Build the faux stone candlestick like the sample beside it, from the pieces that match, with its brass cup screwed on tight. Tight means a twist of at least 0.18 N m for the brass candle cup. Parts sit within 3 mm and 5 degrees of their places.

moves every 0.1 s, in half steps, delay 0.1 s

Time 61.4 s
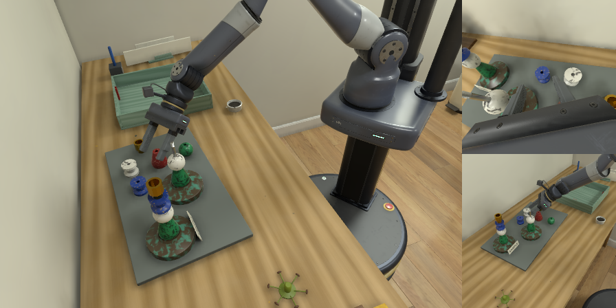C542 R439641403455565439420501560055e525545449

R488514487
R499504496500502500500
hold
hold
R496514493
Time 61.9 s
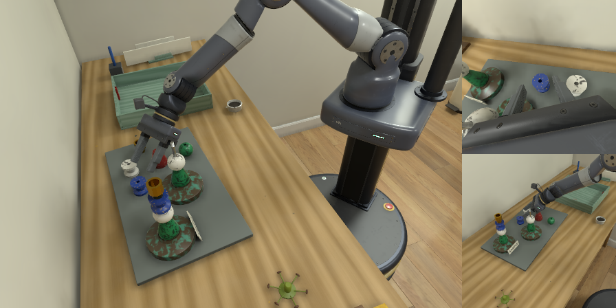C542 R436644400453565440421501562055e524548447

R491532484
R485546478
R483548475
R485540478
R489528485
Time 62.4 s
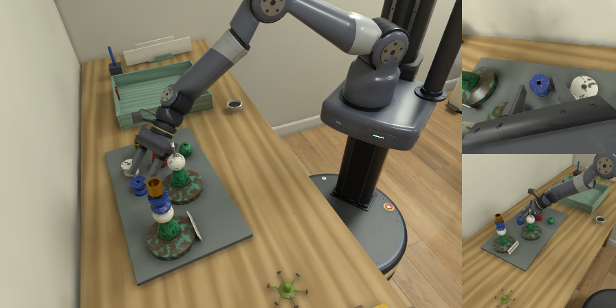C542 R432654395453565440421501562055e519558444

R495512494
R501504499
hold
R501498501500500500475
hold
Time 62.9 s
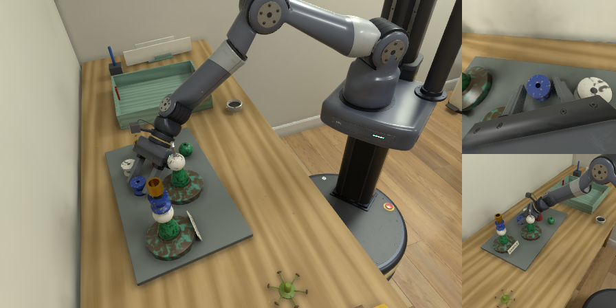C542 R431657394453565440421500562055e519561443

hold
hold
hold
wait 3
R504474504
R508450512
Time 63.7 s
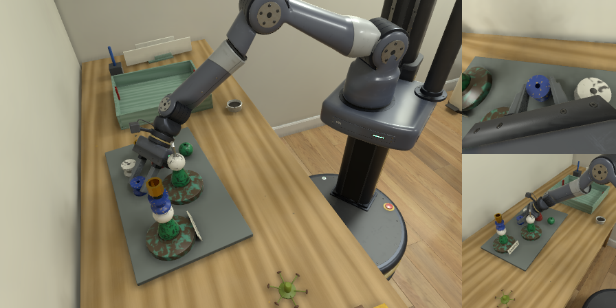C542 R431657394453565440421501562041e519559443

R519430526500498500500
R527422541501498499500
R534422555503498497500
R543428564503496497500
R548430562503496497500
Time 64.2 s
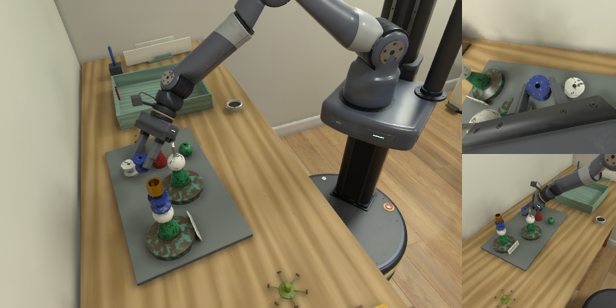C542 R437638404455566440421500561041e528541451

R553428546503496497500
R555426512503496497500
R555426480503496497500
R552432450503496497500
R547442435
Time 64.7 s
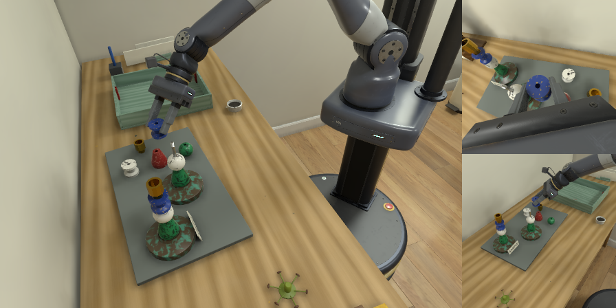C542 R451618408458569440419501558041e543525452

R538460435501498499500
R532478443501498499500
R523502463501498499500
R512518481501498499500
R505518493
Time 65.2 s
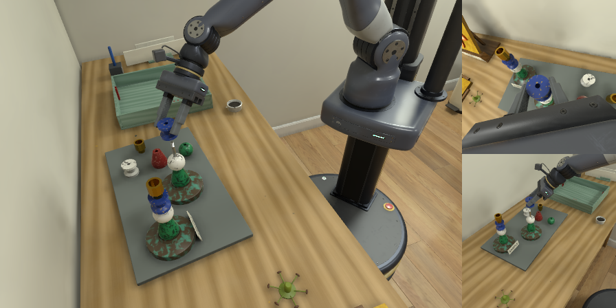C542 R459612395460570441418500557041e549521448

hold
hold
hold
R501500501
R501504501
R501506501
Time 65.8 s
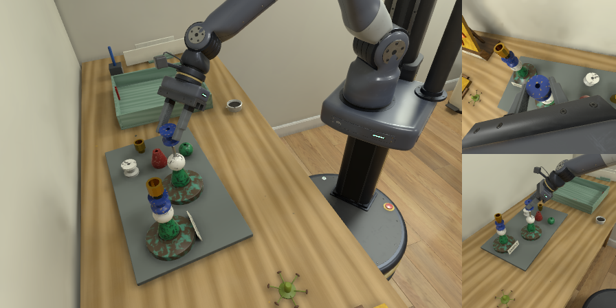C542 R460614394460570441417501556041e548522447

R501508501
R501510501
R500510500
R500510500
R500510500
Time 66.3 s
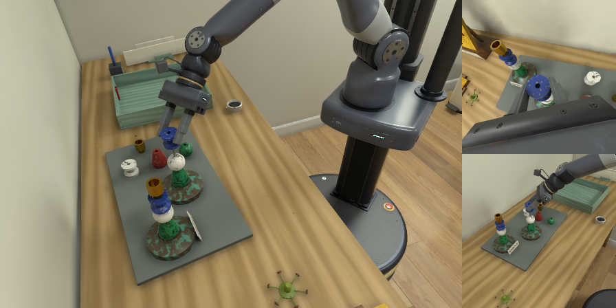C542 R459617394460570441417501556041e547523447

R503510500
R503508500499500501500
R501506501497500503500
R503508503496500504500
R503506503496500504500
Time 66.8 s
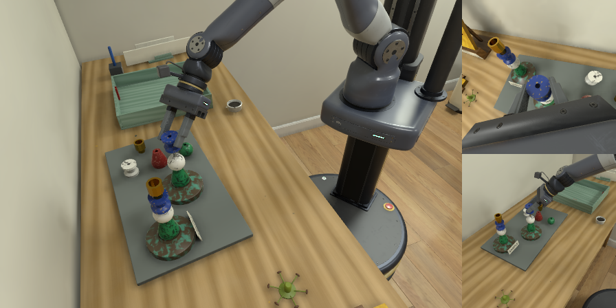C542 R460620394459569440417500556041e545524447

hold
R501500501
hold
hold
R501512501497500503500
R501526501494500503500
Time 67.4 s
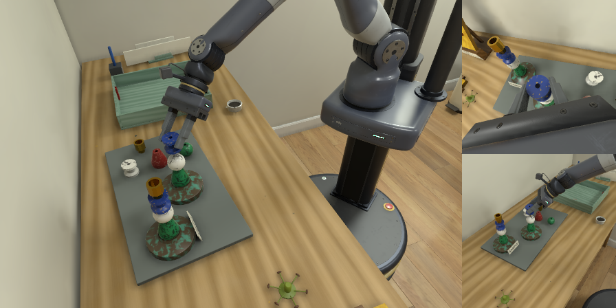C542 R460621394459567439417500556041e545525447

R501528501
R501522501499500501514
R501514501
hold
hold
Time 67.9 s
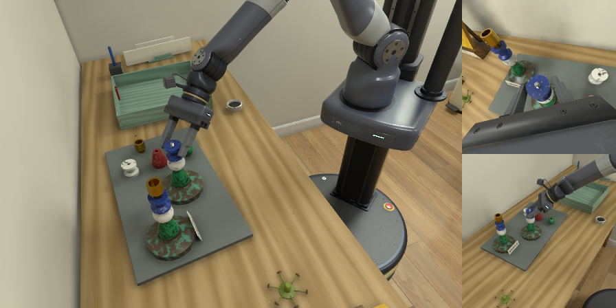C542 R460627394457565437417500556055e541528446

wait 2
R513486518
R522474539499502501500
R520462560
R510462570499502501500
R486472570499504501500
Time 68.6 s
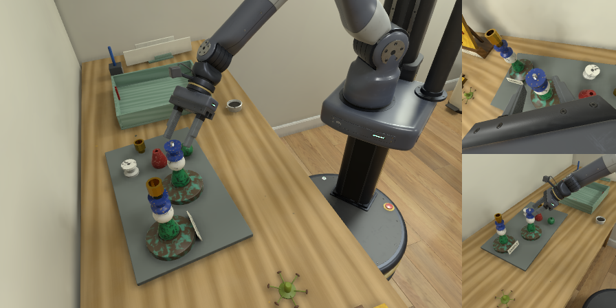C542 R463621403456564437418500557055e547522453

R462490568499504501492
R443512568499506501500
R437528574497506503500
R437540574497506503500
R439546570497506503500
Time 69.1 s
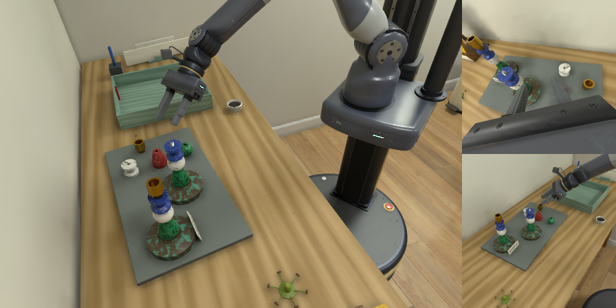C542 R452622421453562438421500561047e541526460

R440550568497506503500
R439552567499506501500
R442554558499506501500
R450552546497506503500
R461544528
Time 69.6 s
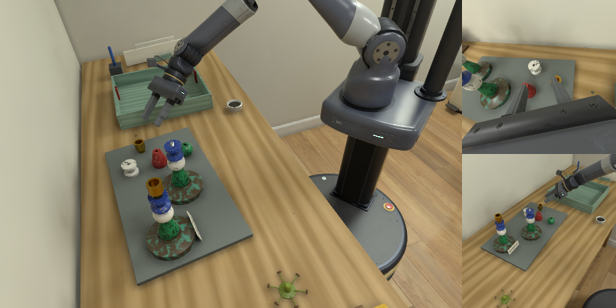C542 R434637440449560439424501565047e524546470

R473532512
R489516502501502501500
hold
hold
hold
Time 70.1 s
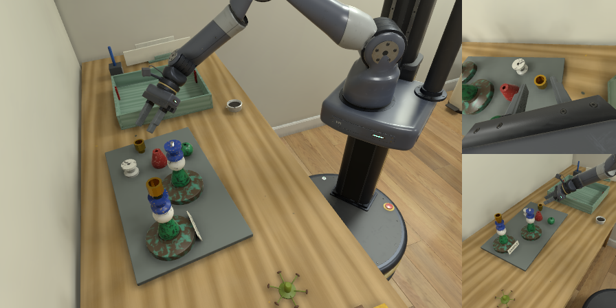C542 R429644442447559440425500566047e521551471

hold
hold
R501498499
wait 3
R495514491
R487532482
R481544474
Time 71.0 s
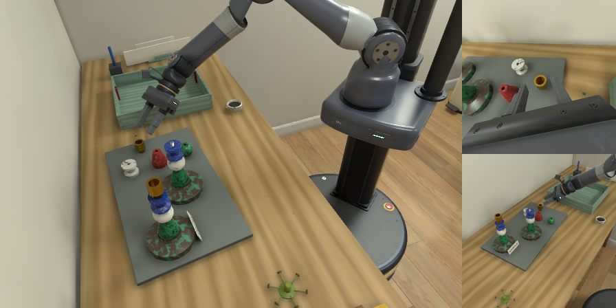C542 R427647440447560440425500566047e520554470

R478548474
R481542479
R488528484
R495512491
hold
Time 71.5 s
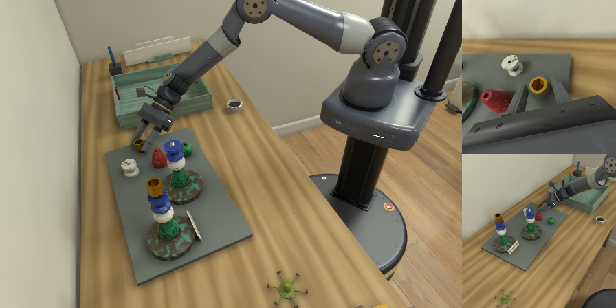C542 R423656435447560439425500566047e516563467

R501498501
R501498501500500500473
hold
hold
hold
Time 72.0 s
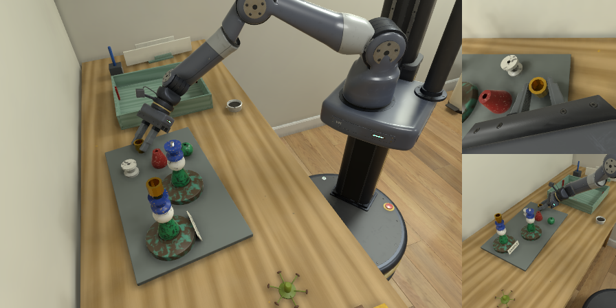C542 R423657435447560440425501566031e515564467

hold
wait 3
R507474493
R515448486
R527426473500496500500
R539418459500494500500
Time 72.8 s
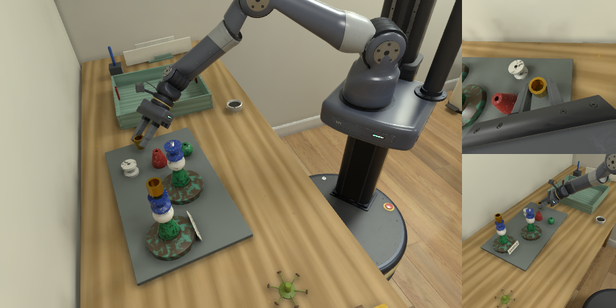C542 R425648432448560439424501565030e519555466

R549416447500494500500
R556422440500494500500
R558428436
R559430435499494501500
R559434435500494500500
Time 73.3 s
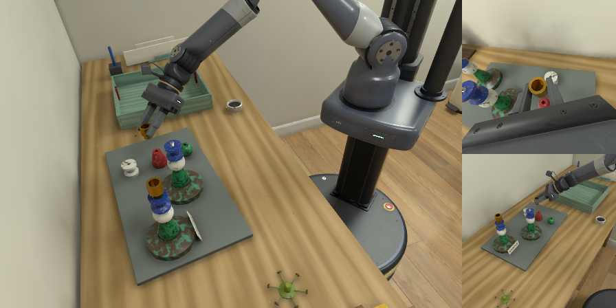C542 R440627416450559437421500562030e532535458

R558438436500494500500
R556444437500494500500
R556450440500494500500
R552460444499494499500
R546470450
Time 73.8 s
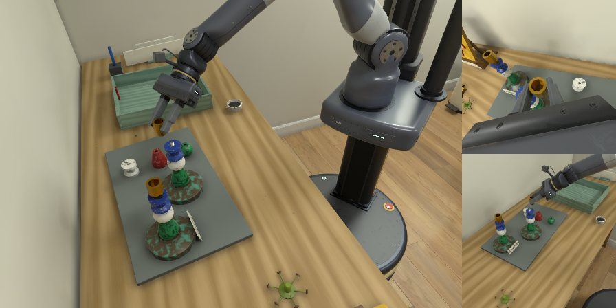C542 R455613400454560434418500558030e545523451

R534492463500496500500
R522510477
R510510491
hold
hold
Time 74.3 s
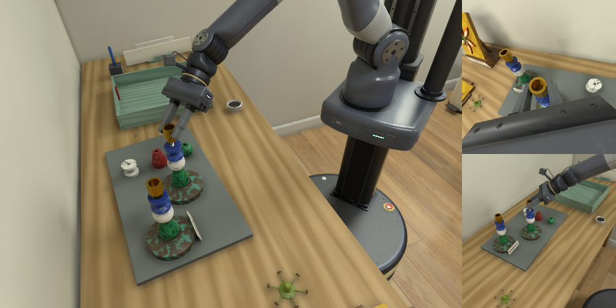C542 R460613394455560434417500556030e548522448

hold
hold
hold
R500500503
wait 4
R501502499
R501506499
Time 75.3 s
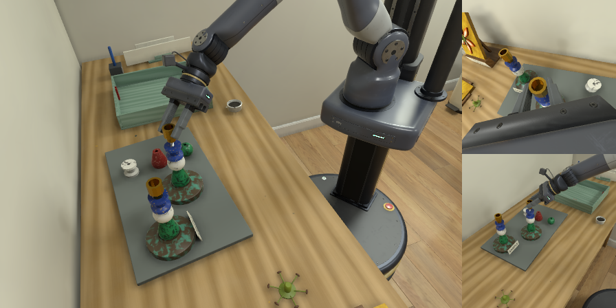C542 R460614394455560434417500556030e547522449

R501506501
R501506501
R501506501
R501506501
R501506501
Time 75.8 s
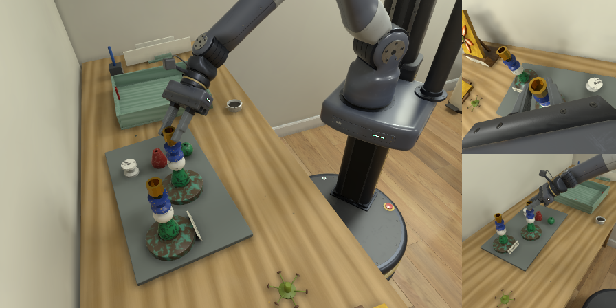C542 R460616394455560434417500556030e546523448

hold
hold
R501498501
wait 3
R501498501500500500513
hold
hold
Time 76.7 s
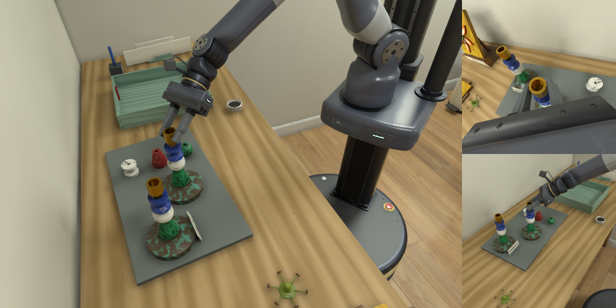C542 R459616394455559434417500556041e546523448

hold
hold
R501502499509500495500
R503506500518500487500
R503504500525500483500
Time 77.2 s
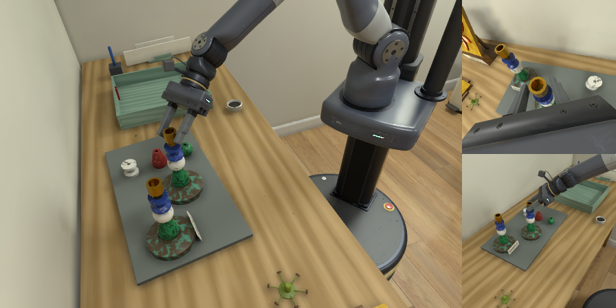C542 R460617394458566437417500556043e546523447

R503504500529500479500
R503502500532500479500
R501502504532500479500
R503502506532500479500
R503502506532500479500
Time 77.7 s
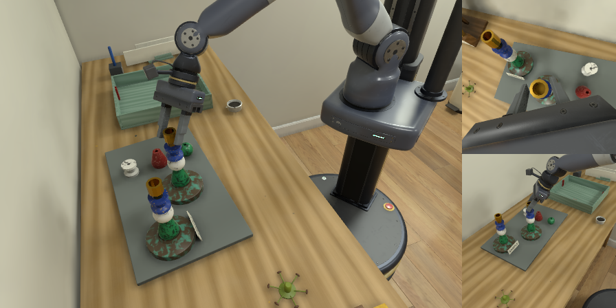C542 R460618395473588460417500556043e545525443

R504500504532502479500
R503500506532502479500
R503500506531500477500
R504498504531500477500
R504498504528500480500
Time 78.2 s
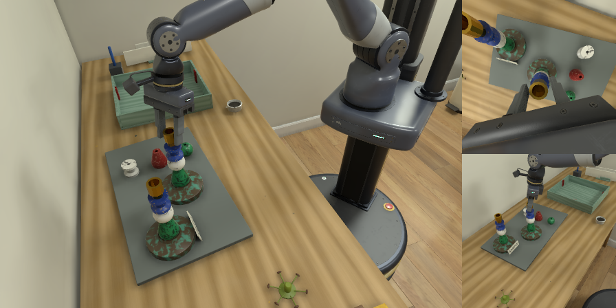C542 R460618396490599486418500557043e540532437

R506498503523496484500
R503498503516464491500
R503498500507422496500
R501498501501398501500
R503498503499392501500
